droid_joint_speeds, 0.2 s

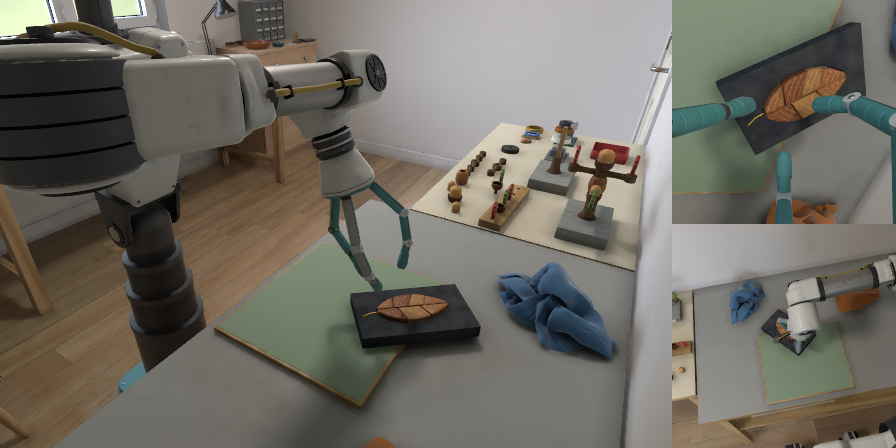R joints 104 19 -96 109 -106 82 -79, 511 64 99, 38 3 -92, 91 -17 37, 59, tips 0 -36 200, 32 18 200, -31 18 200. Torso joints 284. Camera 754 -455 515, -46 73 -50, 85 53 0

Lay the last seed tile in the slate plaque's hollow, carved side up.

[0.14, 0.54, 0.27, 0.73, -0.20, -0.21, 0.31, 0.49, 0.000, -0.055, 0.000, 0.049, 0.028, 0.000, -0.049, 0.028, 0.000, 0.000]
